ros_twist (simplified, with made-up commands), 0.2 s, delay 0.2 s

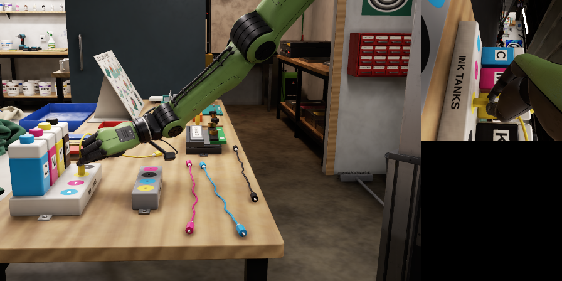R 450 -628 71, 45 -72 -53, 89 38 24, 0, tips 12 42 122, 15 60 126, 7 44 69, -10 41 62. Base. Camera 961 337 388, -67 -70 -24, -72 69 1

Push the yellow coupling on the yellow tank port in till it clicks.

twist: {linear: {x: 0.028, y: 0.003, z: 0.050}, angular: {x: -0.28, y: 0.51, z: 0.10}}
gripper: {position: 0.000}
thumb: {thumb_x: -0.001, thumb_y: -0.030, thumb_z: 0.004}
index: {index_x: -0.004, index_y: 0.029, index_z: 0.006}
middle: {middle_x: 0.000, middle_y: 0.002, middle_z: 0.010}
ring: {ring_x: 0.000, ring_y: -0.002, ring_z: 0.009}
cmd_vel: {linear: {x: 0.000, y: 0.000}, angular: {z: 0.00}}
